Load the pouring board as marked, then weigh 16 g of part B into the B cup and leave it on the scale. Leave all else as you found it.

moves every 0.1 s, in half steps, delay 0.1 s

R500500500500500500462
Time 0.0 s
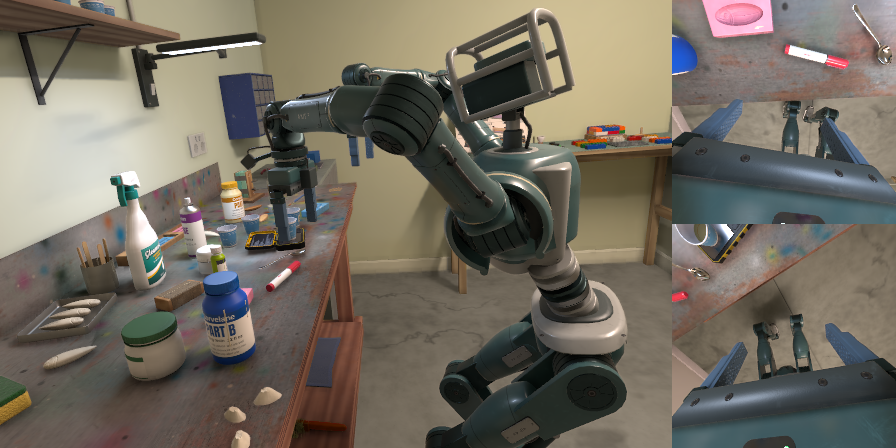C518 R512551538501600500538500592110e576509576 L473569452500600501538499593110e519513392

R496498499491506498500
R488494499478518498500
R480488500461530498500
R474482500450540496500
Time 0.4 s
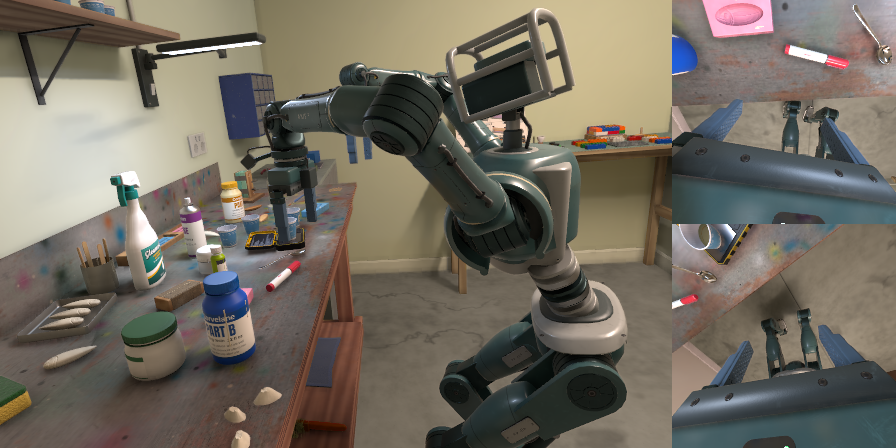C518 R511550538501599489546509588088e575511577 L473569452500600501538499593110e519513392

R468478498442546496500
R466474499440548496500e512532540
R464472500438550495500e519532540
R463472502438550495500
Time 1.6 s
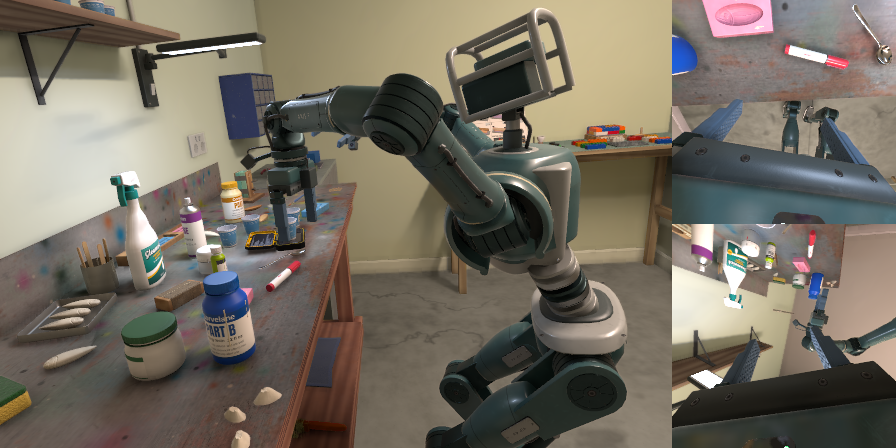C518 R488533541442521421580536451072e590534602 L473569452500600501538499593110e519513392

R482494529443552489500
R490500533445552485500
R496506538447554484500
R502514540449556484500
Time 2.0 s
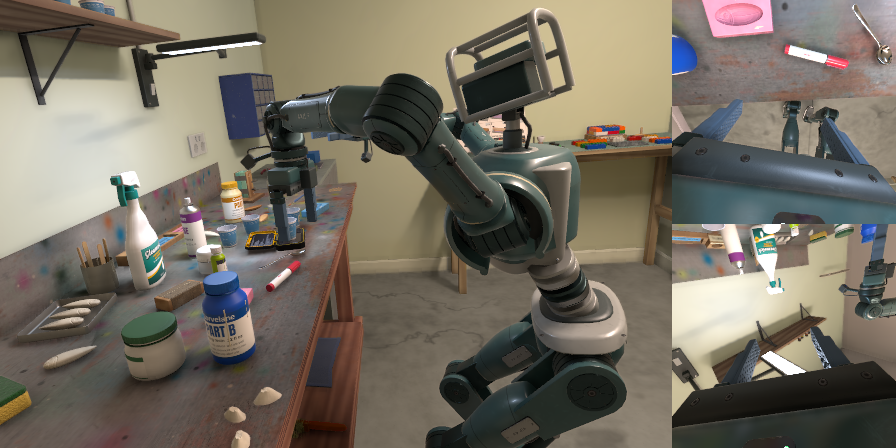C518 R484533548416500446554499416072e599539606 L473569452500600501538499593110e519513392

R508522542450556479500e529472489
R516530545450556476500e521482493
R523540548451556475500e511496499
R532546550454554472500e504502501
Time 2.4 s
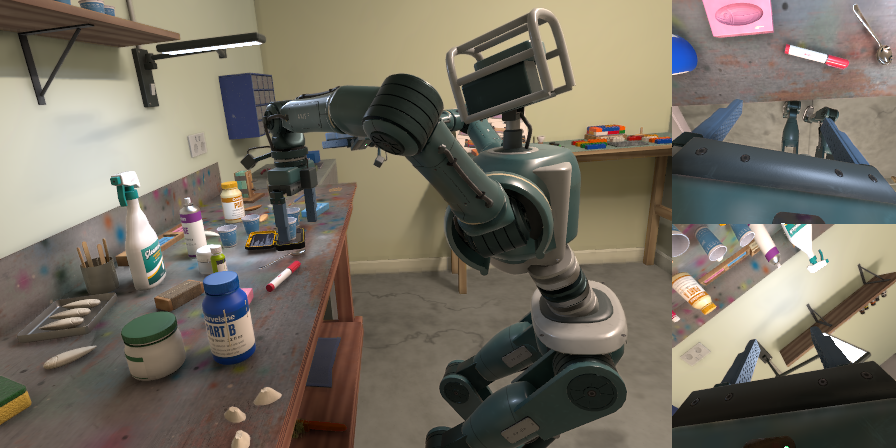C518 R487538557401502485513459410072e605535604 L473569452500600501538499593110e519513392

R538550549453552469500e502492497
R543556549452554468500e502480491
R547558547453554469500
R548558545453552469500
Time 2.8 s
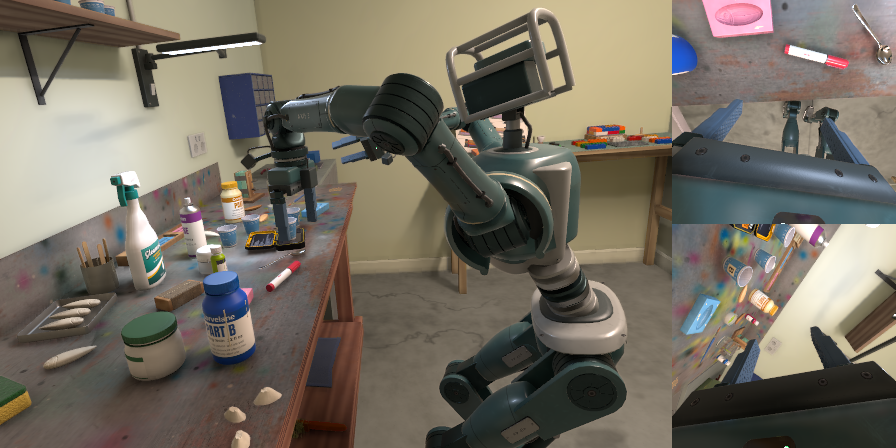C518 R496550568406526520467433434072e607534604 L473569452500600501538499593110e519513392

R551558545452552468500e491498498
R551558545452552468500
R551560542452552468500
R553560539450554466500
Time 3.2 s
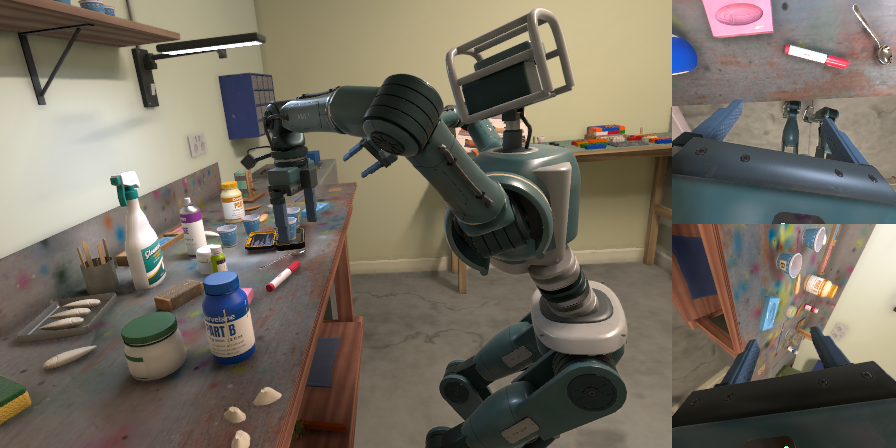C518 R506561576424553537436428473072e606533603 L473569452500600501538499593110e519514392

R554558535453552466500
R554556535453552466500
R555556533452552468500
R555554530453552469500e507516508
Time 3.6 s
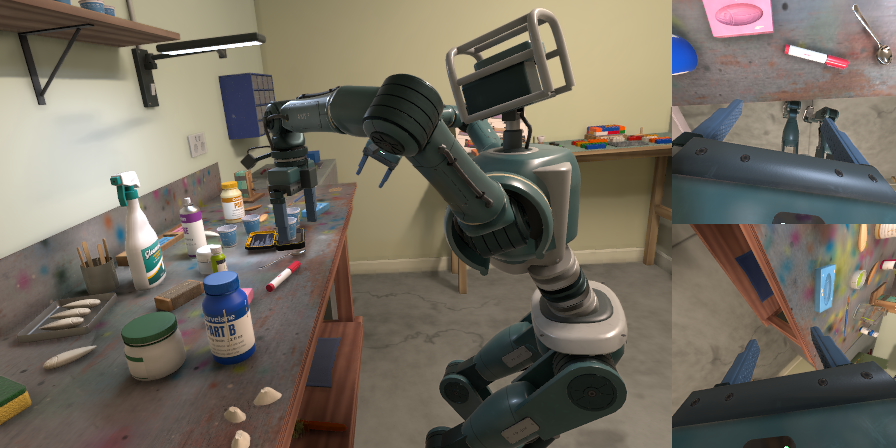C518 R519575585462586534420451533072e605534604 L473569452500600501538499593110e519514392

R555552527453550469500e508520509
R552548525455548470500e508524509
R544542522460542474500
R531530516472532481500
